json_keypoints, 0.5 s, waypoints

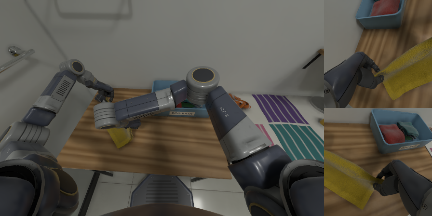R 375 176 123, -1 36 -93, 70 -66 -27, 0, tips 14 38 124, 16 55 125, 7 45 63, -10 43 56, -22 42 51. L 537 325 123, -27 14 -95, -63 72 28, 0, tips 17 -36 124, 17 -53 124, 7 -45 62, -10 -43 56, -22 -42 51. Base. Head 0 52. Camera 109 2 614, 61 0 -79, 0 -100 0
{"right": {"points": [376.9, 132.9, 235.2, 368.1, 182.9, 126.1, 382.1, 169.7, 120.7], "thumb": [14.4, 38.4, 123.8], "index": [16.2, 55.2, 124.8], "middle": [6.5, 44.8, 62.6], "ring": [-10.4, 42.8, 55.9], "little": [-21.9, 41.8, 51.0]}, "left": {"points": [568.6, 308.7, 237.4, 530.4, 332.5, 125.7, 543.0, 318.0, 120.1], "thumb": [17.1, -36.0, 123.9], "index": [16.9, -53.3, 123.6], "middle": [6.6, -44.9, 62.5], "ring": [-10.1, -43.3, 55.8], "little": [-22.0, -41.8, 50.7]}, "base": [0.0, 0.0, 0.000], "head": [0.000, 0.908]}

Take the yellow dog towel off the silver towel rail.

{"right": {"points": [410.5, 96.4, 181.9, 398.8, 148.2, 73.9, 412.8, 135.2, 67.9], "thumb": [16.3, 51.6, 118.9], "index": [18.1, 42.9, 120.0], "middle": [6.5, 44.6, 63.3], "ring": [-10.2, 42.5, 56.0], "little": [-21.5, 41.8, 51.0]}, "left": {"points": [602.7, 272.5, 184.2, 563.0, 299.0, 73.6, 575.4, 284.5, 67.5], "thumb": [16.3, -47.8, 119.5], "index": [18.4, -43.9, 119.9], "middle": [6.5, -44.2, 63.2], "ring": [-10.0, -42.9, 55.8], "little": [-21.6, -41.8, 50.6]}, "base": [0.0, 0.2, 0.000]}
